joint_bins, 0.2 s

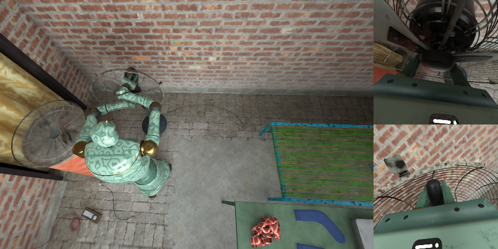R joints 99 8 -85 80 44 -112 -35, 679 -63 1285, 94 -32 -9, -33 -85 -41, 28. L joints 89 6 -101 75 66 -105 -78, 643 69 1024, 73 35 -59, 7 -89 -45, 72. Torso joints 372. Base. Camera -260 -539 2359, 40 3 -91, -1 -100 -4

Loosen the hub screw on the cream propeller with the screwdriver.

127 124 131 123 133 121 129 1 128 128 128 128 128 128 128 149 128 128 128 128
